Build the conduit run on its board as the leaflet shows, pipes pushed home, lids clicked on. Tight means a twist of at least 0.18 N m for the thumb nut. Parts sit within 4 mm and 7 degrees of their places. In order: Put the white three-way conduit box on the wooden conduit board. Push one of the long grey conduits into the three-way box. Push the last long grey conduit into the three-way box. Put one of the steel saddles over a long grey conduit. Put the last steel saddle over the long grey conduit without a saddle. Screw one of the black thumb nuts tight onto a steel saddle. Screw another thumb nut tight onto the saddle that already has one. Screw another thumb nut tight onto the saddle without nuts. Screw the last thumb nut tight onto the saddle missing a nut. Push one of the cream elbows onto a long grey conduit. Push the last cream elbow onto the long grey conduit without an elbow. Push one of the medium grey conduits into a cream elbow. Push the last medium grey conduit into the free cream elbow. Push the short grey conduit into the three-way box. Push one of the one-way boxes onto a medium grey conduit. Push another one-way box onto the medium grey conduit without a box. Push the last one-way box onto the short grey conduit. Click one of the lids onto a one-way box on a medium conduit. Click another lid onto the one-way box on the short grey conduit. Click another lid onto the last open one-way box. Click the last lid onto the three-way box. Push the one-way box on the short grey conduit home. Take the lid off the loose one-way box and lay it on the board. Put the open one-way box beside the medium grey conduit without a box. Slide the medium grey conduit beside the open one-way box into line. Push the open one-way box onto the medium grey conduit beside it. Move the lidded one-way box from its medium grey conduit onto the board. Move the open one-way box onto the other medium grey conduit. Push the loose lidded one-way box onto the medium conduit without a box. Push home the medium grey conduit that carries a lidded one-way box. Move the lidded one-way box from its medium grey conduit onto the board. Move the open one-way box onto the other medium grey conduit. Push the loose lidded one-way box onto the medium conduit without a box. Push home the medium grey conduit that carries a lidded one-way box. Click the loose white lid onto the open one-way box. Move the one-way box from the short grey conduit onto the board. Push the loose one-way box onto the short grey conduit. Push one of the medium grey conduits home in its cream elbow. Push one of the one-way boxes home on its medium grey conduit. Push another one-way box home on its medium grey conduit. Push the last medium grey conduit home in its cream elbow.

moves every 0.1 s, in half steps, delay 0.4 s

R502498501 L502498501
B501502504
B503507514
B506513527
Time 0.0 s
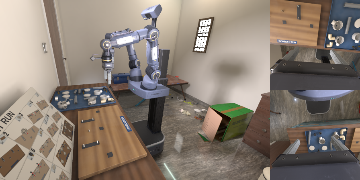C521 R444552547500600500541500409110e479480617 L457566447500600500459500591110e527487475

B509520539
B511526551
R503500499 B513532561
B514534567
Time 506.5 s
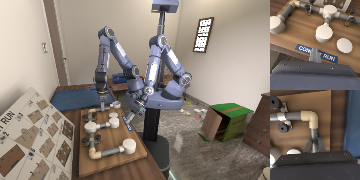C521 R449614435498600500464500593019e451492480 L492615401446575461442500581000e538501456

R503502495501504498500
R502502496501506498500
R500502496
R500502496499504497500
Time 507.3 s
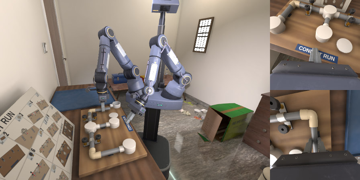C521 R449614434500600500471500596019e451492479 L492615401446575461442500581000e538501456

hold
R511502501
R520502504
R527496508
R527488508
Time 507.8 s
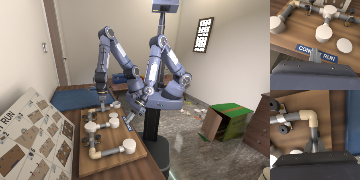C521 R449614434499600500472500596019e451492479 L492615401446575461442500581000e538501456

R517474507
R505464503
R502470501501498498500
R501482498
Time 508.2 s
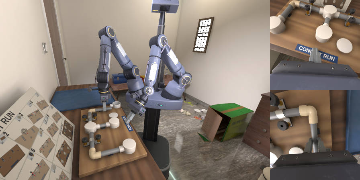C521 R454613436500600500471500596019e453491480 L492615401446575461442500581000e538501456

R499490497
R498494499
hold
hold
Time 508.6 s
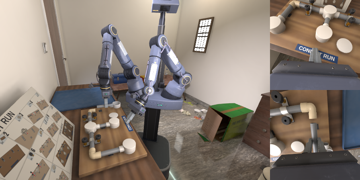C521 R455607436500600500471500596019e455488485 L492615401446575461442500581000e538501456

hold
hold
hold
R497502496
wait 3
R493520496499502506500 L502536501
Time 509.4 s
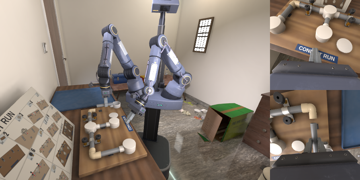C521 R454606436500600500471500596019e456488486 L492615401446575461442500581000e538501456

R488536493497502510500 L508538502
R490540493498502508500 L510538503
R492534493 L512540504
R489518494
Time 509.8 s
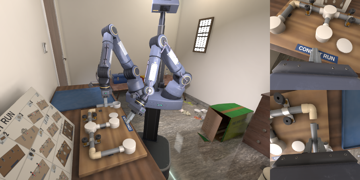C521 R454607436500600500471500596019e455488484 L492615401446575461442500581000e538502456

R485506494
R485500494500498500500 L512540504
R486500492500496500500
R489500492
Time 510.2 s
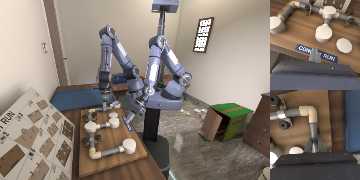C521 R451615435495600499472500596019e453491478 L492615401445574461442500582000e537502456

R490500493
R493500492497498501500
hold
hold
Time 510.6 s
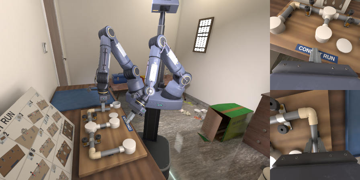C521 R449615435496600500471499596019e452492478 L492615401444573461442500582000e537502456

R492500493499496502500
R491500495499492502500
R492500498497492501500
R492500498497492501500
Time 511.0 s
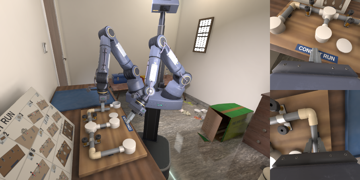C521 R449615435496600499471499596019e452492478 L492615401444573461442500582000e537502456

R492500498499492502500
R492500498499492502500
R492500498499492502500
R491500500499492502500
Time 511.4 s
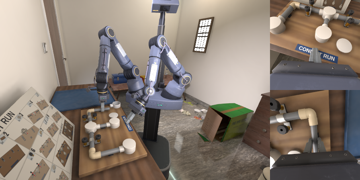C521 R448615435496600499466500594019e452492479 L492615401444573461442500582000e537502456

R491500500499492502500
R491500500499494502500
R491500500499494502500
R490500501499494502500
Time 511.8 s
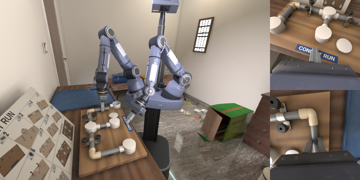C521 R447615436496600499461500592019e451492480 L492615401444573461442500582000e537502456

R489500503499494502500
R489498503499494502500
R489498503499494502500
R489498503499494502500
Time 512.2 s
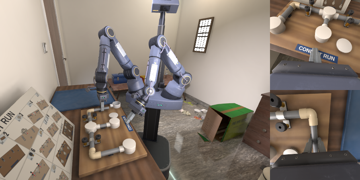C521 R447615437496600498456500590019e451492481 L492615401444573461442500582000e537502456

R487498502501494503500
R487498502501494503500
R484498496
R478498490499500502500
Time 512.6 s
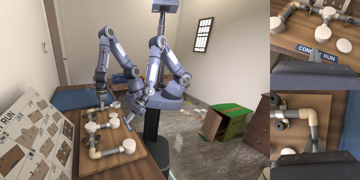C521 R446615438496600497451501587019e451491483 L492615401444573461442499582000e537502456

R474498486499500502500
R475500484
R478500486
R482498488
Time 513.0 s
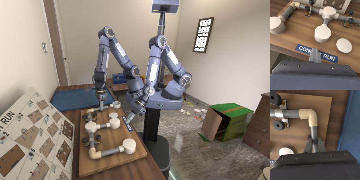C521 R444615438497600498449500586019e450492483 L492615401444573461442499582000e537502456

hold
hold
R489500487497506505500
R493500487497510505500
